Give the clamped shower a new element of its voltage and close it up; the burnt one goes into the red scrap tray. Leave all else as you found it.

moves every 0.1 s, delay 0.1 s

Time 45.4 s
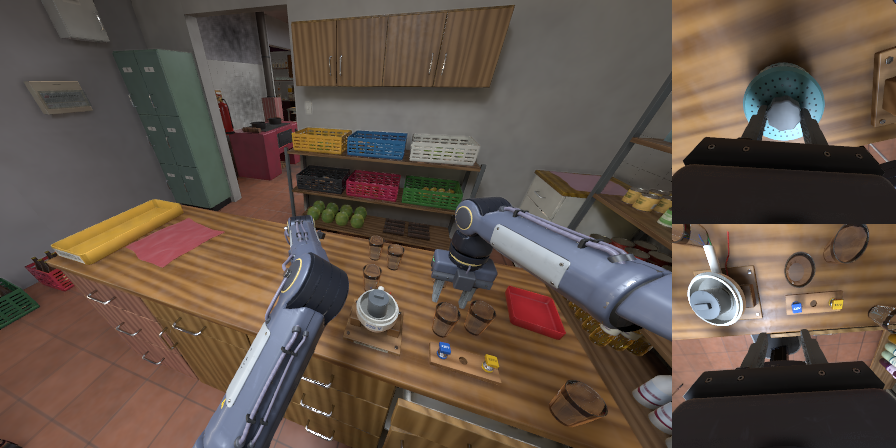C533 R568611336500600500595500470047e578542259 L477650388501600500576499435046e493572313

L500499499500500500490
hold
hold
L499499499
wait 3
R498499500 L499497499
R494499502 L499494499
R486500507 L500486499
R477500512 L500477498
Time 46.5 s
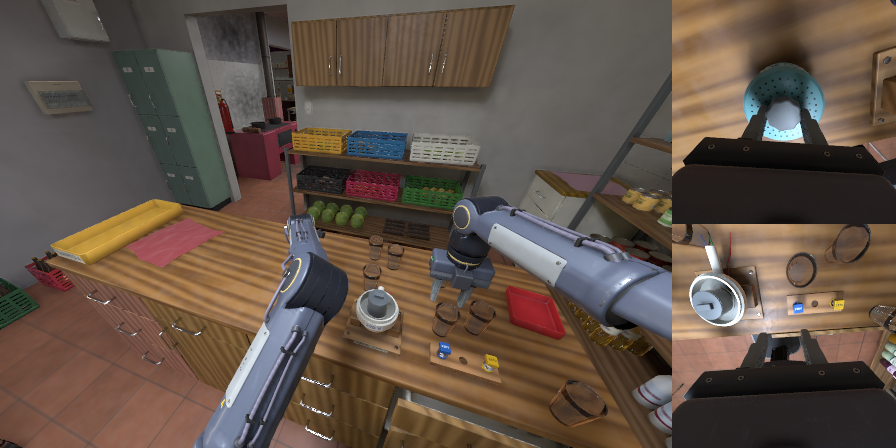C533 R565611338500600500595500470047e577542260 L477648388501600500576499435046e492572313

R466500519 L500465496
R458499524 L500458494
R452499527 L502453489
R452500526 L504451484e499483482
R457503523500501500500 L504451481
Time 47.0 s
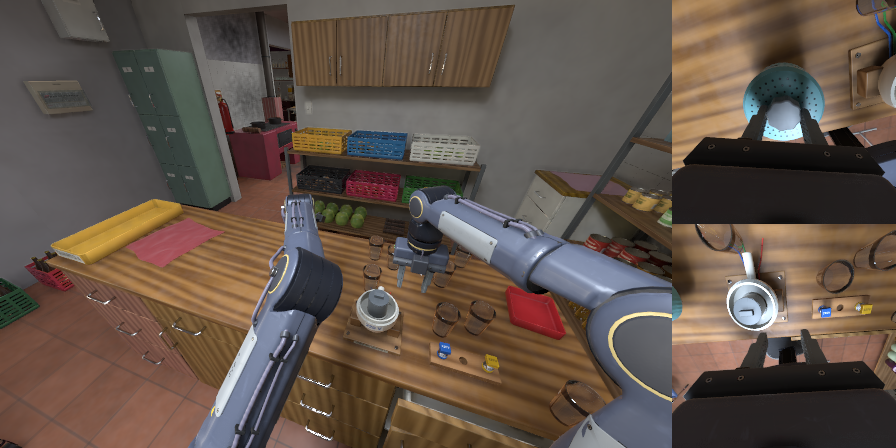C533 R545611350500600500595500470047e568545275 L478627384501600500576499435046e490563306

R463506520 L505453481
R475511514 L503463485
R485515508 L503472489
R493518504 L502483493
R497519501 L501491496
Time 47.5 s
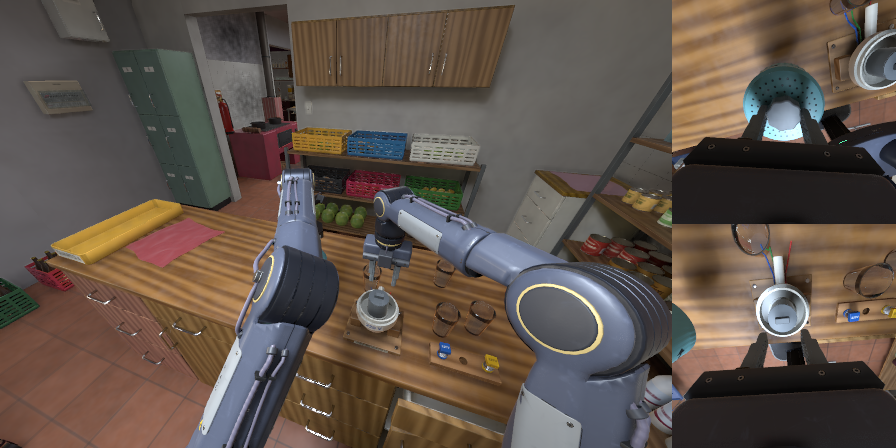C533 R533617357500600500595500469047e561548284 L480610377501600500576499435046e489557299

R500514500 L500497498
R500507499
R500502498
hold
hold
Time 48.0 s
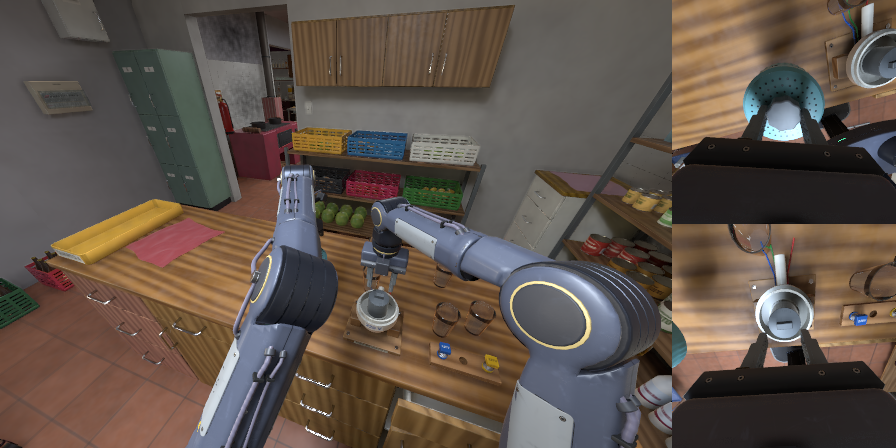C533 R533621357500600500595500469047e561549285 L480609377501600499576499435046e488557299

hold
hold
hold
R501499499 L500500498
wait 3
R500501499 L500499499
R500504499
R501511500
